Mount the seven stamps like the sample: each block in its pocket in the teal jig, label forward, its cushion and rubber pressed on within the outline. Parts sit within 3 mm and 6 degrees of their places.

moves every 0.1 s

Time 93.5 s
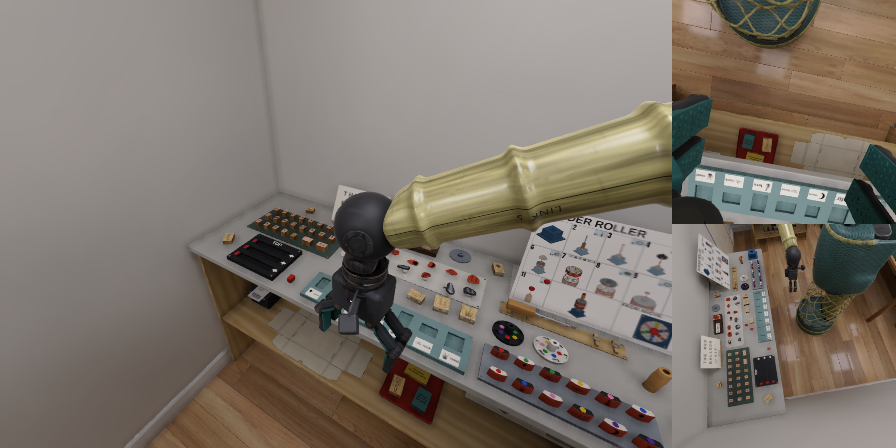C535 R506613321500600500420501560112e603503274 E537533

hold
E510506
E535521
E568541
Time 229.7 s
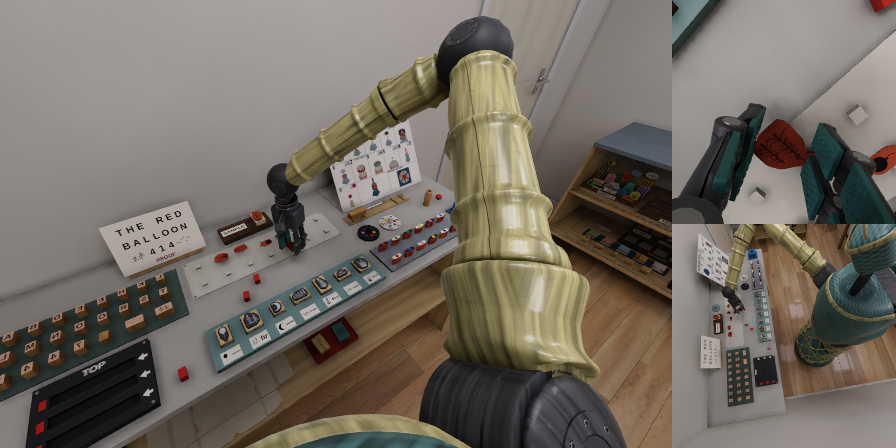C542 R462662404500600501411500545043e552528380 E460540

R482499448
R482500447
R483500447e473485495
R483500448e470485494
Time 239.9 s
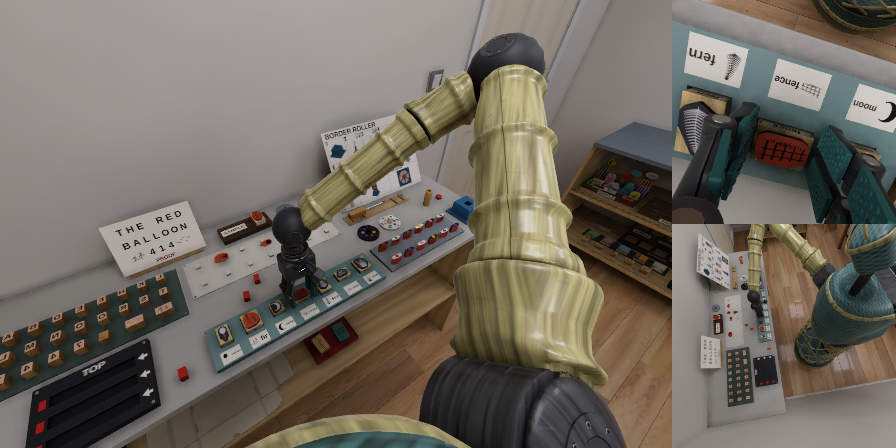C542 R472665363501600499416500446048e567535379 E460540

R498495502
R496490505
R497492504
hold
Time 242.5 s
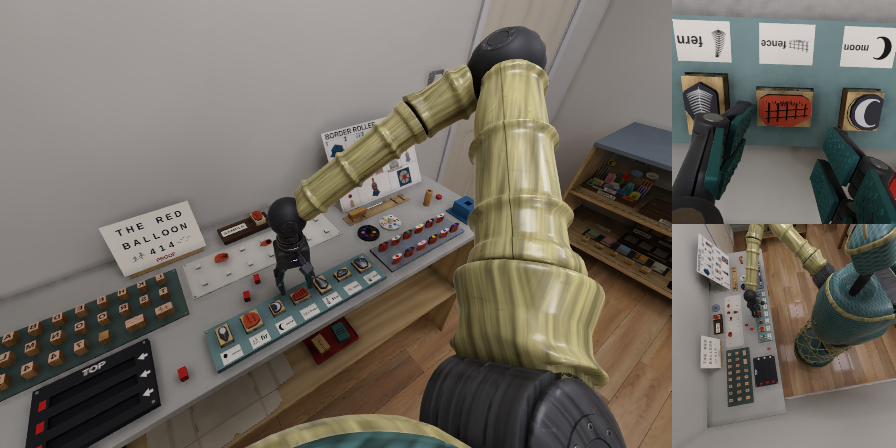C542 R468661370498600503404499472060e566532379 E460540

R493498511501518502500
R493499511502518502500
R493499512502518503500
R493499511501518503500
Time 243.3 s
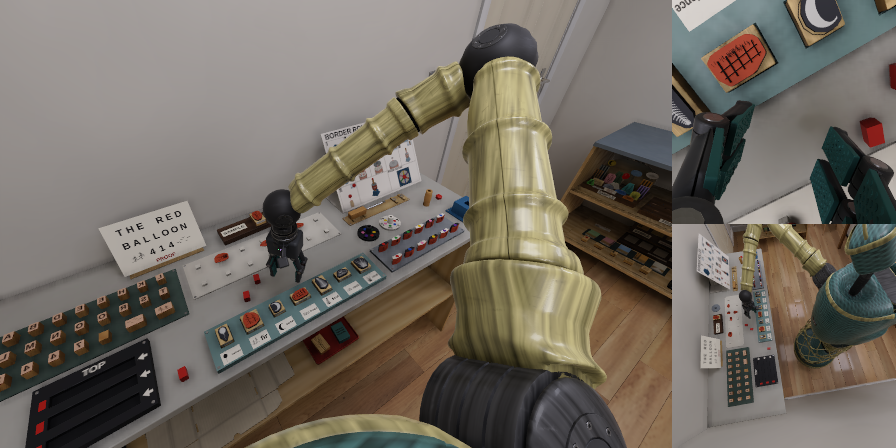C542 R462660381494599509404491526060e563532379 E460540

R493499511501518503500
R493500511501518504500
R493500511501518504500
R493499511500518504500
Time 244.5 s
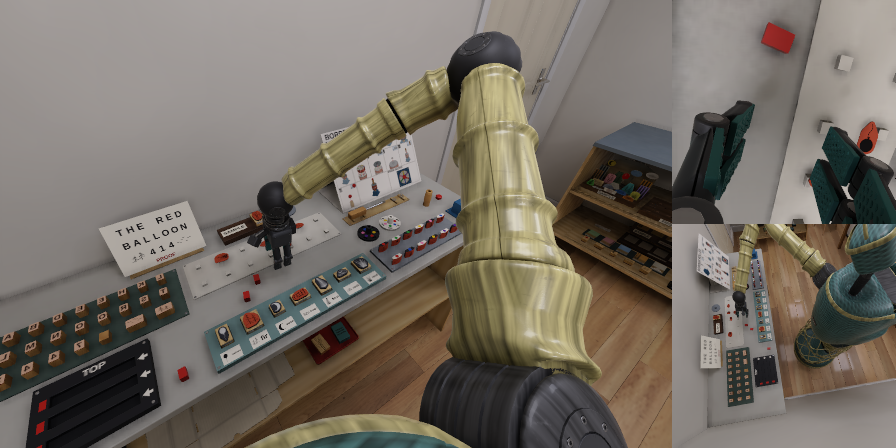C542 R453660396487597518457478588060e558534381 E460540

R492500511500517505500
R493500511499517505500
R493500511499517506500
R493500511500518506500
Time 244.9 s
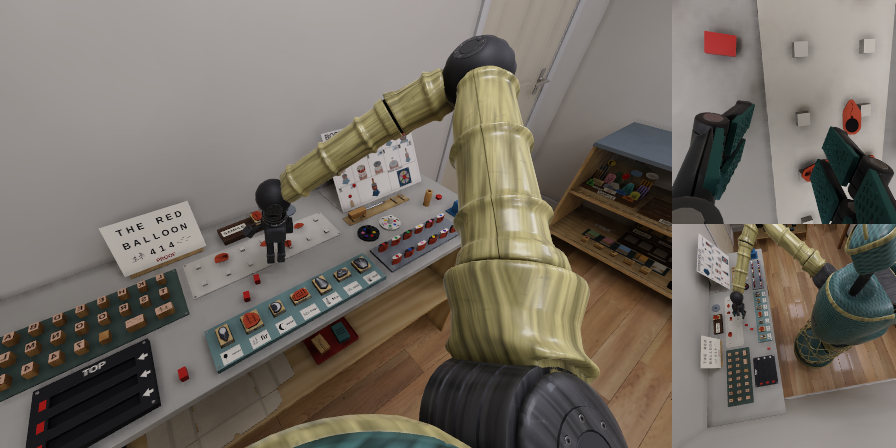C542 R450660401485597521483477596060e557536382 E460540

R493500511500518506500
R492500511499517506500
R493500511499517506500
R493500511499517506500
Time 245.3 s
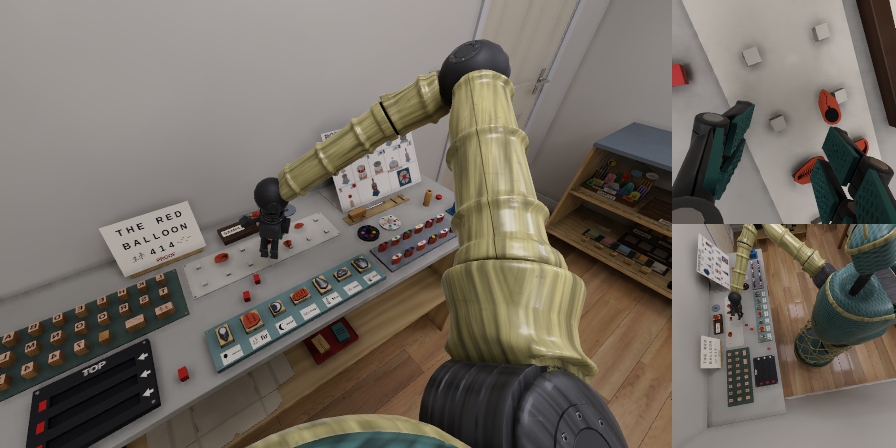C542 R447661406483595524512477597060e556538383 E460540

R493500511499517506500
R492500511499517506500
R492501511498517506500
R493501511498517507500
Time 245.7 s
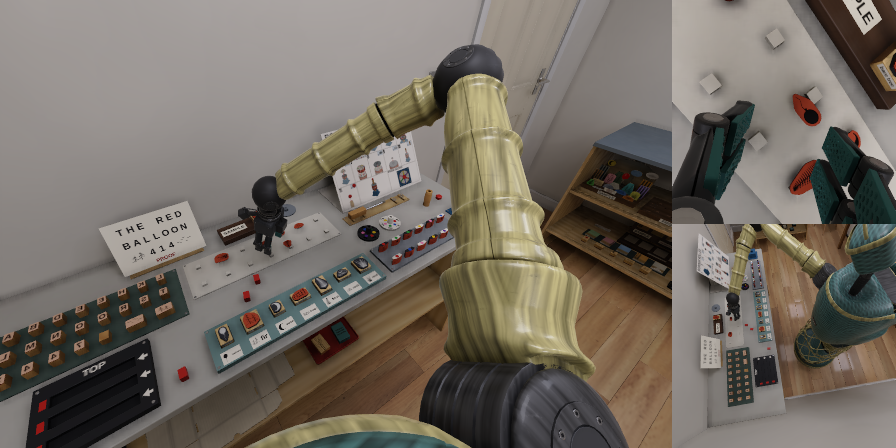C542 R444661411481594527538482591060e554540384 E460540

R493501511499517507500
R493500511499517507500
R493501511498517507500
R493501511498517507500
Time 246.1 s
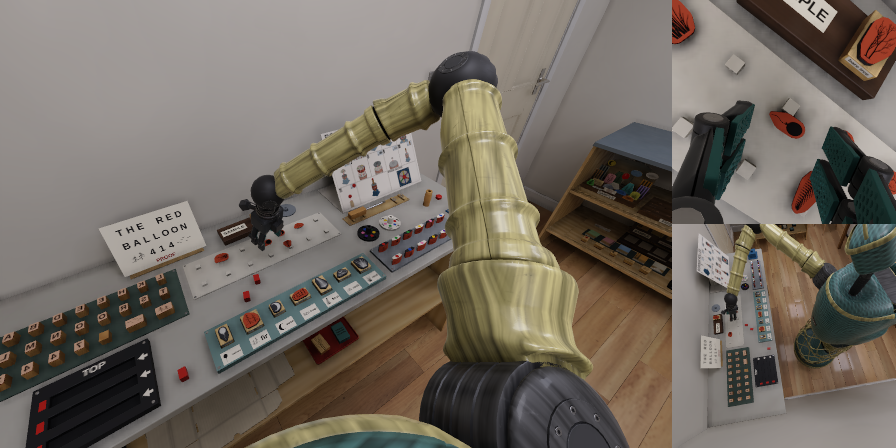C542 R441662416478593530562489578060e553542385 E460540

R493501511498517507500
R493501510498516507500e499510503
R494502508499513506500
R496502506499509505500
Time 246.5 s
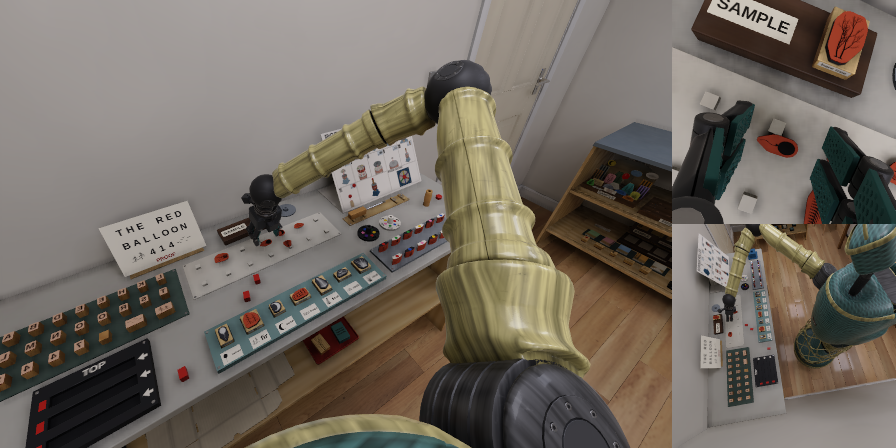C542 R438662421477592533579498561060e552546386 E460540

R498501503500504502500
hold
R499500499500500500500
hold
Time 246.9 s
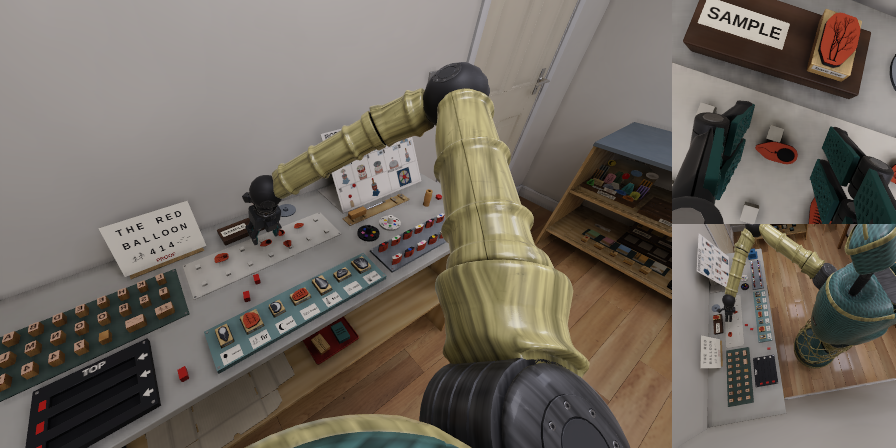C542 R437663422476591533582500558060e552546387 E460540

R500501500500500500492
R497508503501501500500
R495514504
R495513504501501500500
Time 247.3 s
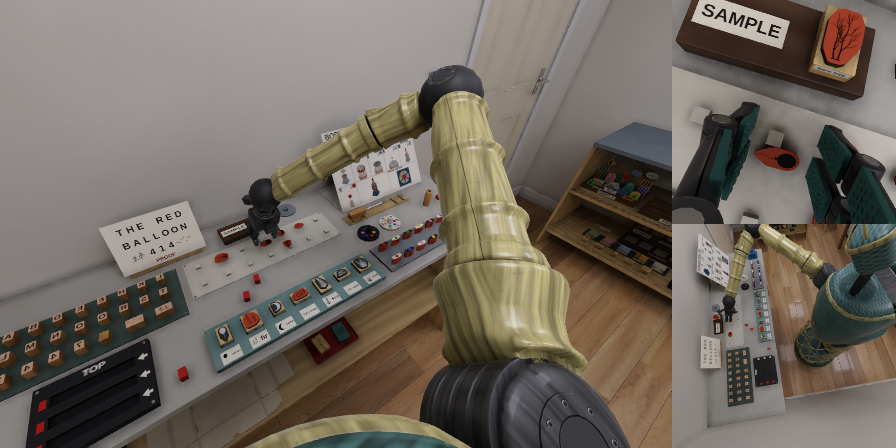C542 R436666423477591534582500557052e549548387 E460540

R497507502
R499503500
hold
hold
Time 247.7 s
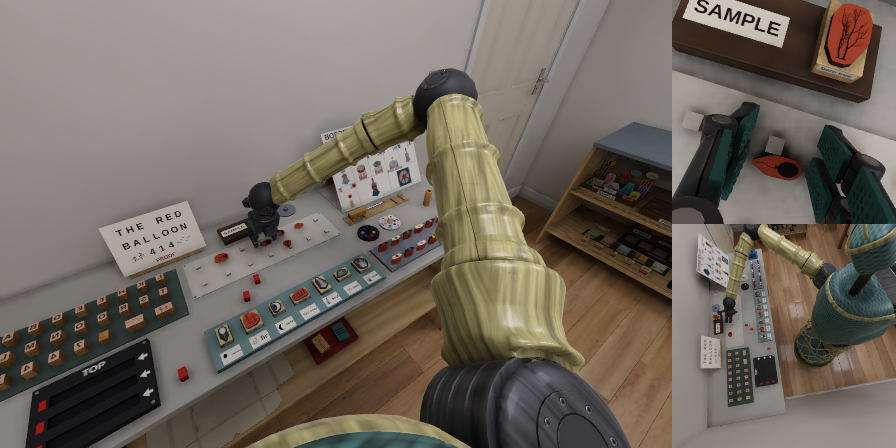C542 R435668423477591535582500557052e548549388 E460540

R500499500500500500483
hold
hold
hold
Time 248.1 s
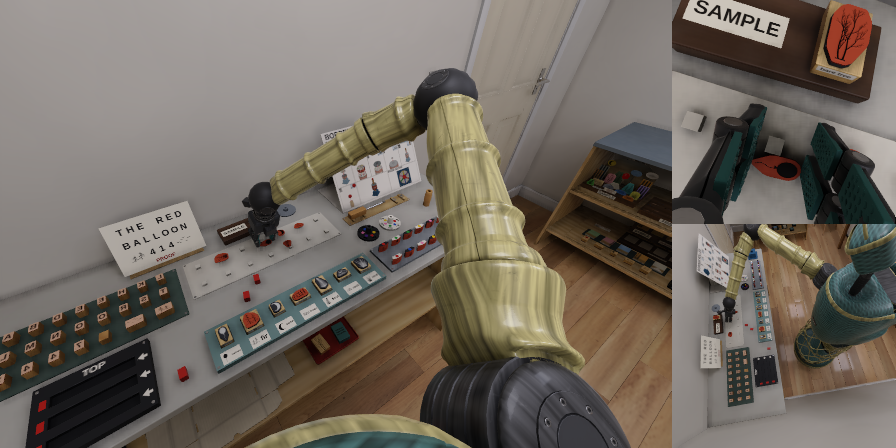C542 R435668424477591535582500557041e548549388 E460540

R499498500
R500490500
R500482497500499500500
R498483487500495498500
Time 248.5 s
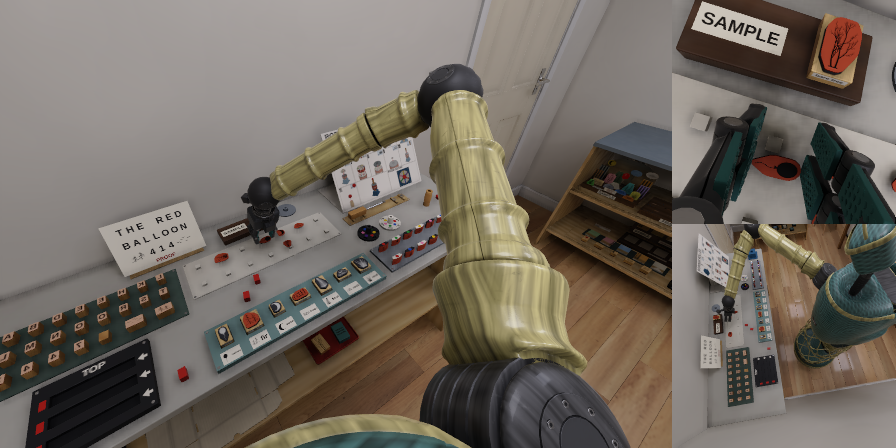C542 R435663423476591534582500558041e549547387 E460540

R496487476500490494500
R495488469500486492500
R495488465500484492500
R495487463499483492500
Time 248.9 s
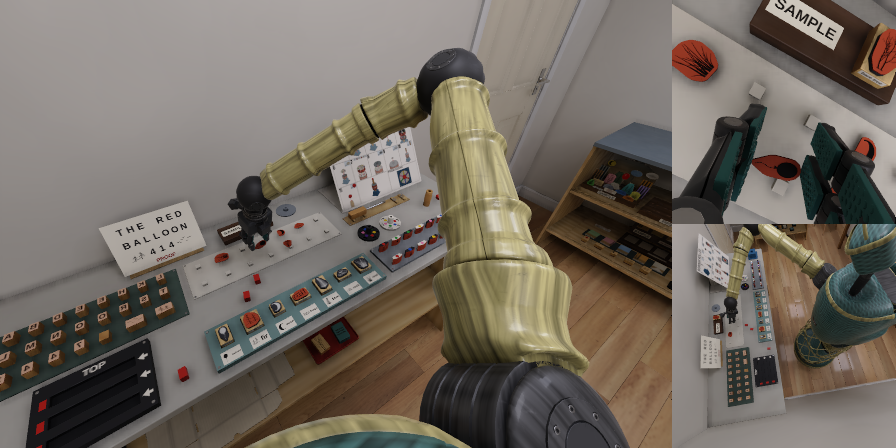C542 R434658409479593530567491574041e547541385 E460540

R495488463499483491500
R494490463499483491500
R494491463499483492500
R495492463498483493500
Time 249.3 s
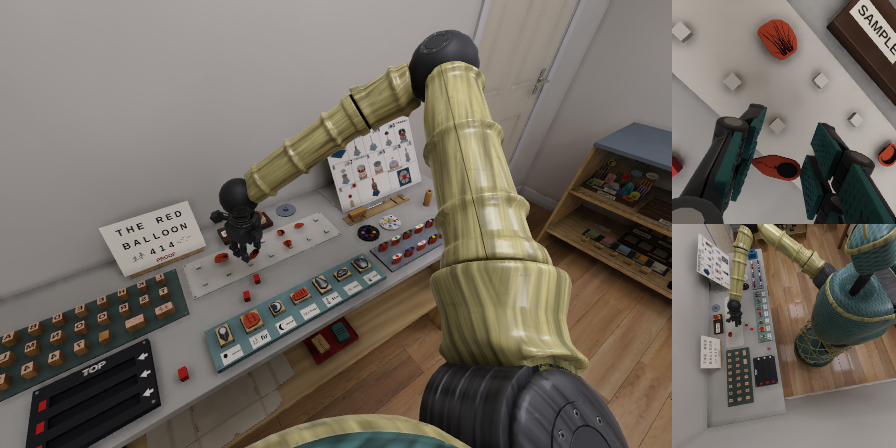C542 R431654393484596524544485589041e542534383 E460540

R495494462498483493500
R495496463498483493500e487495498
R495497464498483493500
R495499463497482494500
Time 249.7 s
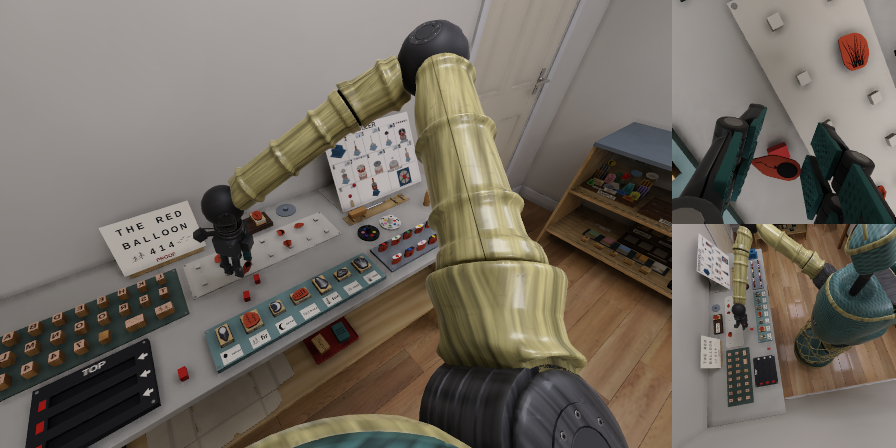C542 R429652377489598518518485597041e537531382 E460540

R495501463497482494500
R495503463497482494500
R494504463497482495500
R495506464497483495500
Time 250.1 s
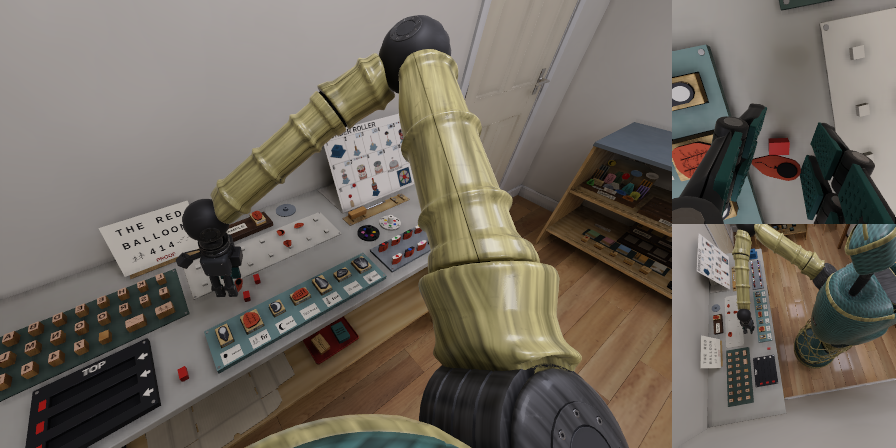C542 R427654361493599511490488599041e528529381 E460540

R496508463497483495500
R495508463497482496500
R495509463496482496500
R496510463496482496500
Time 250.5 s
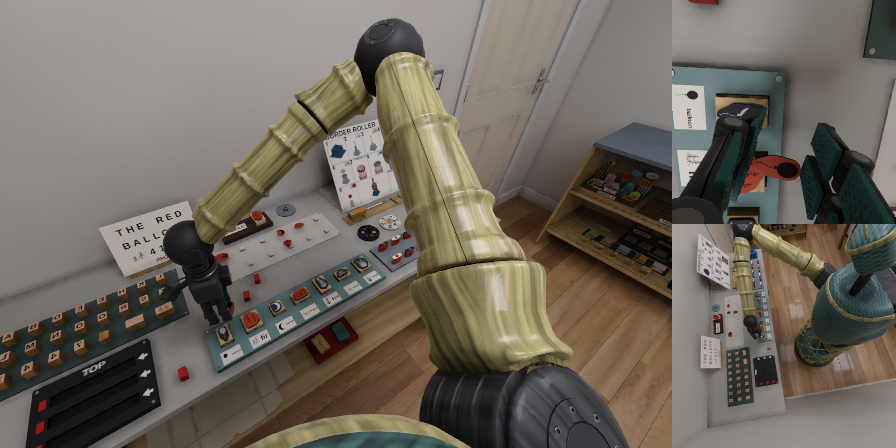C542 R425658345498600505463495593041e518530381 E460540

R495510465496483497500
R495508471496486498500
R497507480497490498500
R499503490
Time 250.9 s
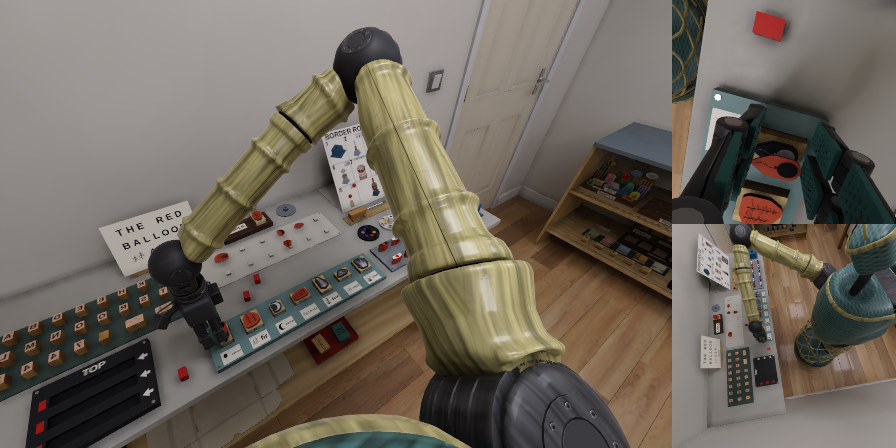C542 R423661334501600500446500584041e509533381 E460540

R500501497
R500500499
R500500500500500500500
hold
R500504500
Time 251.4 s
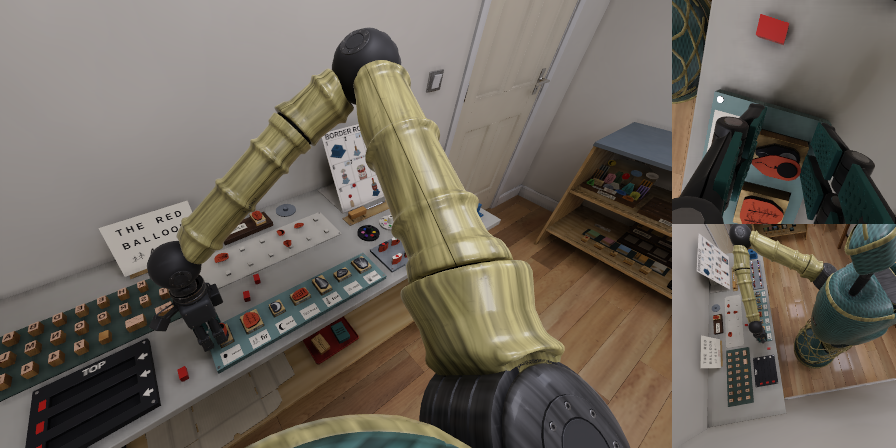C542 R423661334501600500446500584041e509533381 E460540

R500509500500499500508
R500509500
R500506500
hold
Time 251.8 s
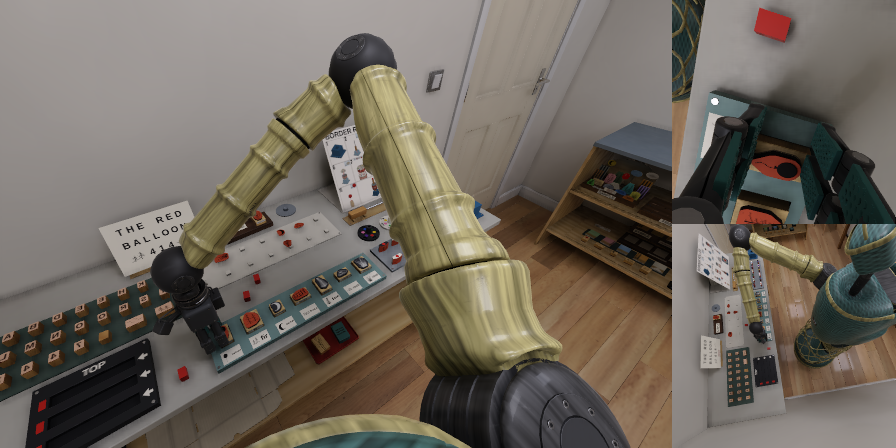C542 R423665334501600500445500584042e507535381 E460540

R500501500500500500510
R499500500500500500504
R501499501
R509494505
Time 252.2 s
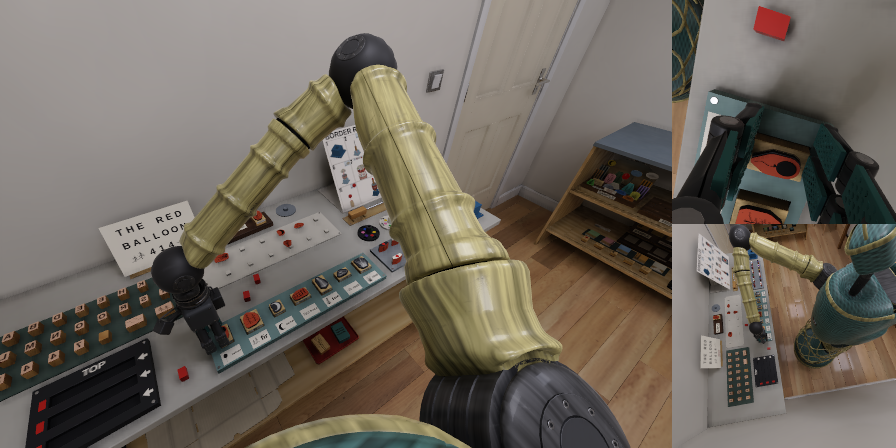C542 R424664334501600500445500584046e508535381 E460540

R516490509
R512493507
R505498503
hold
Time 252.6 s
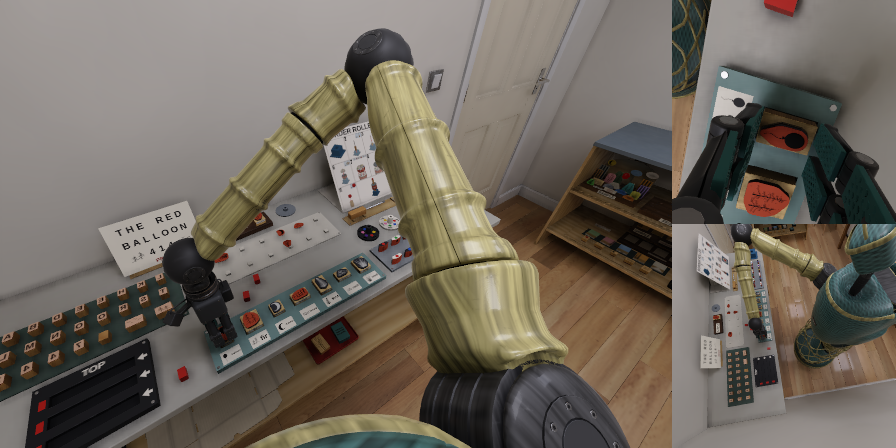C542 R428662337500600500445500584046e514533382 E460540

hold
R500500499500500500477
hold
hold
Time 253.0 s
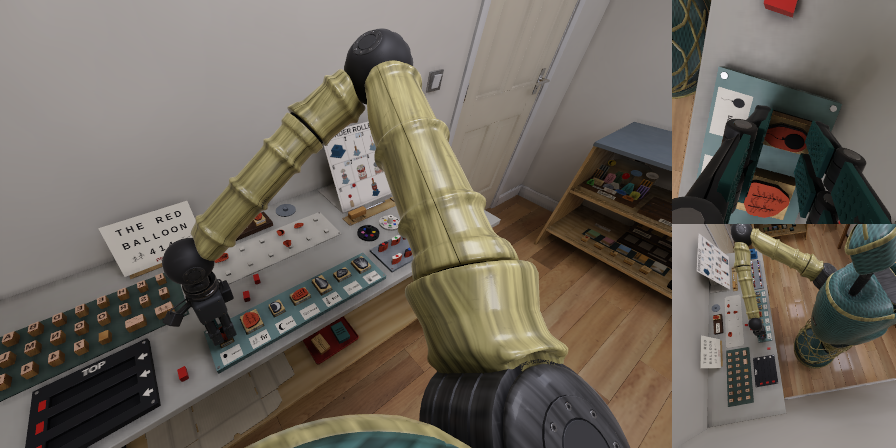C542 R428662337500600500445500584023e514533382 E460540

hold
hold
R500502500
R500505500
R500505500
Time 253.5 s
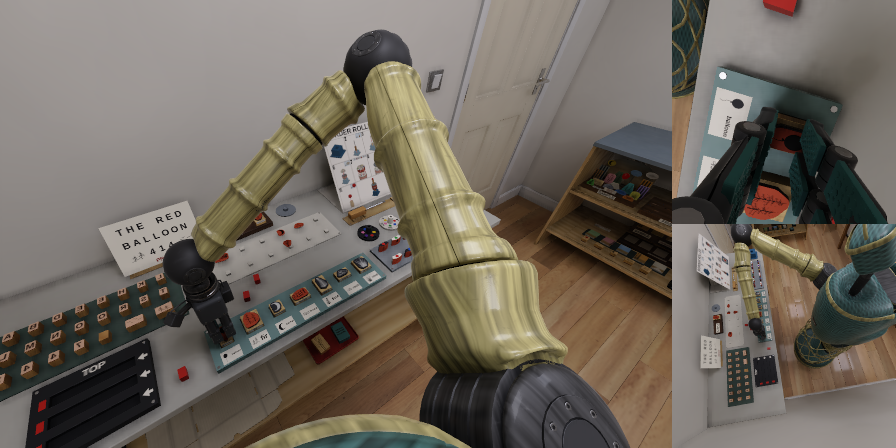C542 R428663337501600500445500584023e513534382 E460540

R500504500
R500504499
R500505499
hold
hold
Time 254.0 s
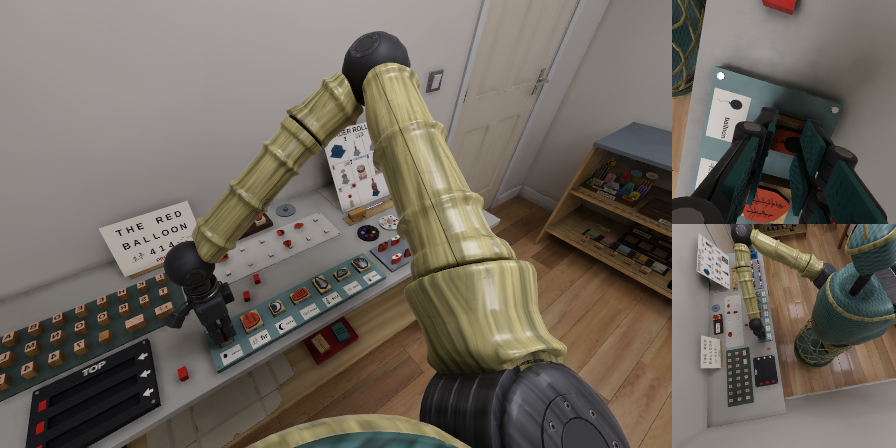C542 R428664337500600500445500584023e513534382 E460540

R500498500
R500492502
R503491516500498500500
R507494532500496500526e527505506
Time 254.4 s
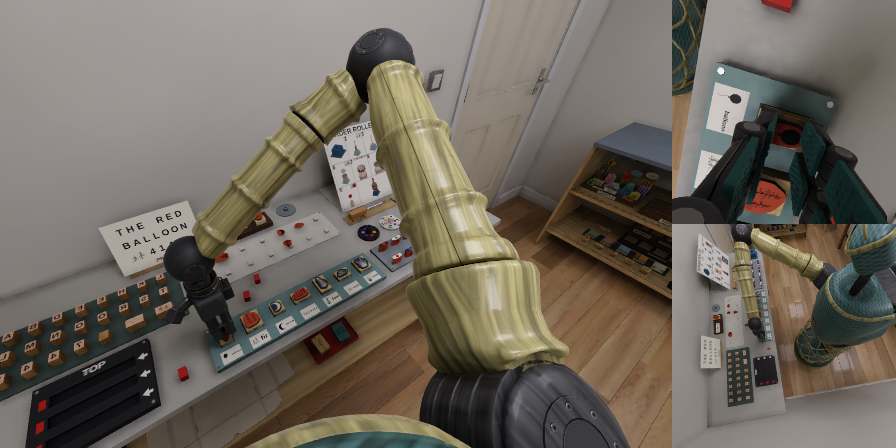C542 R429661340501600500444500583023e516533382 E460540

R509496545500494500500
R510498551500493500500
R510498552500493500500
R510498552500493500500
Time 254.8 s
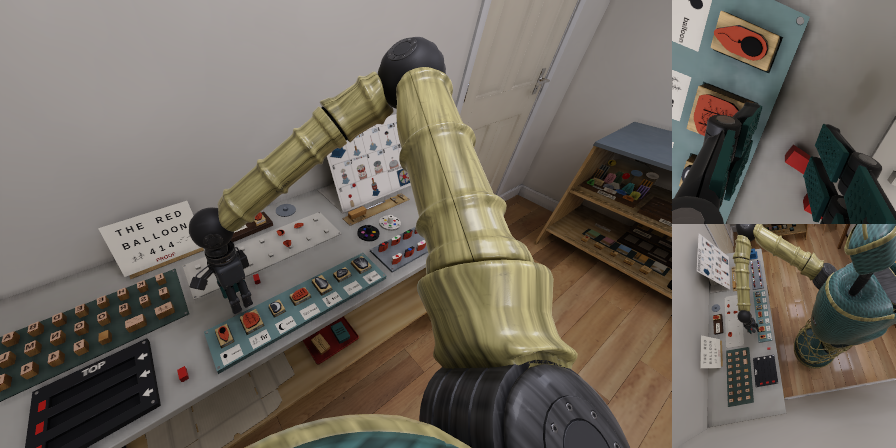C542 R433660360500600499436501577049e531537385 E460540

R510499553501493500500
R511500553501493500500
R510499552501493500500
R510499552501493500500
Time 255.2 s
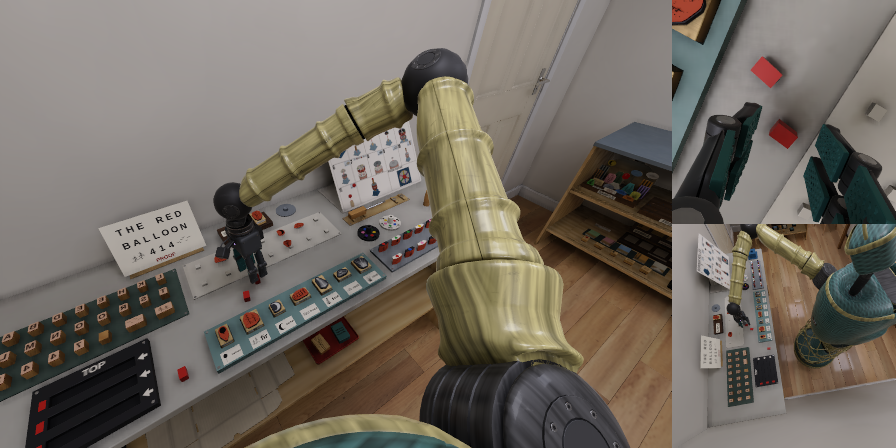C542 R438660383500600499428501570049e541541386 E460540

R510500553501493500500
R510501552500493500500
R510502552500493500500
R510502552501493500500
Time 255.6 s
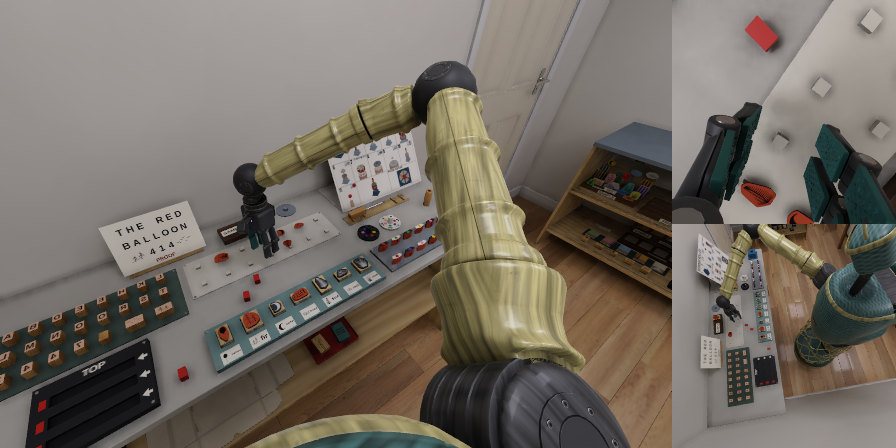C542 R442661407500600499421501562049e547547387 E460540

R510503552501493500500
R510504550501493500500
R508504541501494500500
R506504528501496500500
